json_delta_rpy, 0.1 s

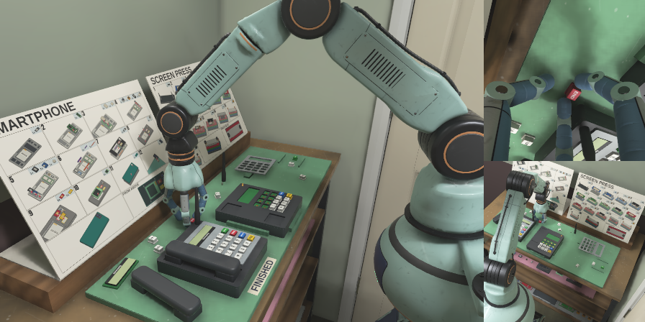R 521 77 29, -5 0 -100, -100 7 5, 27, tips 0 -22 146, 19 11 147, -19 10 146. Base. Camera 159 755 526, 29 -86 -41, -95 -32 2

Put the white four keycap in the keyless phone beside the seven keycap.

{}
